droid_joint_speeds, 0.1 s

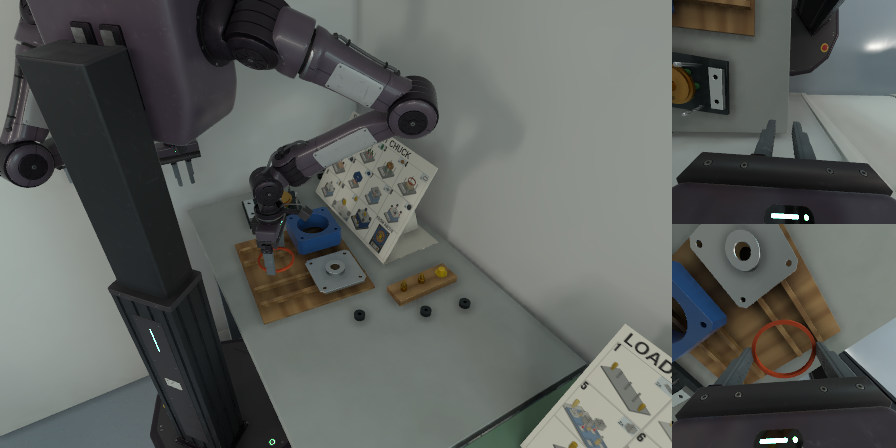R joints 39 57 -120 126 -25 -59 24, 100 -177 861, 0 0 -100, -97 -25 0, 90. L joints -39 8 -10 129 0 -89 57, 248 183 922, 0 0 -100, -71 71 0, 23. Torso joints 900. Base. Camera -604 -623 1590, 73 29 -61, 36 -93 -2

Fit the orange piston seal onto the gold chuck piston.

[0.02, -0.35, 0.63, -0.05, -1.44, 0.05, 0.46, 0.27, 0.00, 0.00, 0.00, 0.00, 0.00, 0.00, 0.00, 0.79, 0.000, 0.000, 0.000, 0.00]
